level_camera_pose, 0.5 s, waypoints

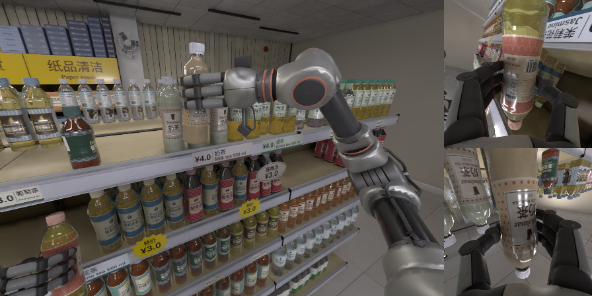R -61 23 422, -90 9 42, -42 -1 -91, 47, tips 0 -32 144, 23 32 146, 0 33 146, -23 34 146. L -364 381 288, 57 33 75, -82 32 48, 49, tips 0 36 145, 23 -30 146, 0 -31 146, -23 -32 146. Base. Camera 1648, 0 35 94, 100 0 0
R485506355410509542458499409047t500500500i500500500m500500500r500500500 L409595322557533575418532548049t500500500i500500500m500500500r500500500 B500500500

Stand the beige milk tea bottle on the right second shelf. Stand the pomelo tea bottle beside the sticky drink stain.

R514503365406504533467500406033t500522494i500486497m500488498r500489498 L415616307563519575422508563034t500476493i500513497m500513497r500513497
